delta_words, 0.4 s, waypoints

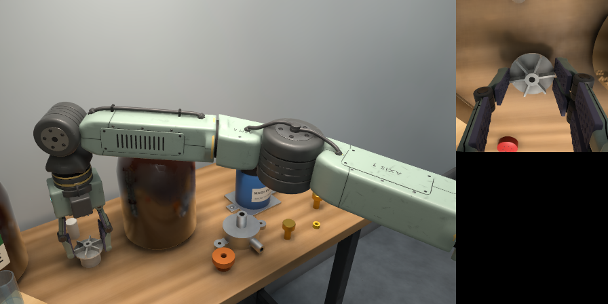R -256 535 555, 0 100 1, 88 0 48, 53. Base. Camera 584, 1 51 86, 100 -3 0

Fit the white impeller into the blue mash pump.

R right 0 close 10
